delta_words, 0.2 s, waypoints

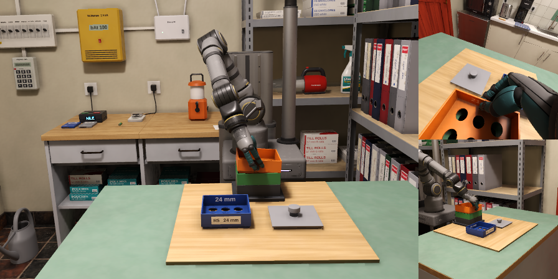R 127 352 1082, 47 88 7, -13 15 -98, 0, tips 12 33 104, 18 42 105, 3 45 105. Base. Camera 467, -1 25 97, 100 3 0

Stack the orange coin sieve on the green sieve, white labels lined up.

R left 2 down 4 near 1 tipright 3t505530483i497481490m502491496 B500500500
